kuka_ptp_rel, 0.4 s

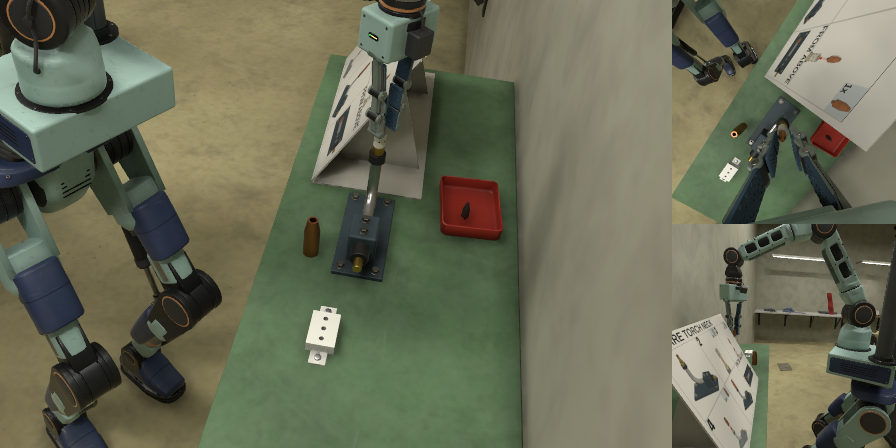R joints -30 26 -1 91 0 63 37, 480 250 193, 0 0 -100, 14 99 0, 21. Torso joints 338. Base. Camera 983 -537 828, -43 60 -68, 76 64 8

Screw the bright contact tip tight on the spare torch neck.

PTP_REL {A1 6.89, A2 0.08, A3 9.11, A4 0.21, A5 -4.35, A6 0.02, A7 -42.70}
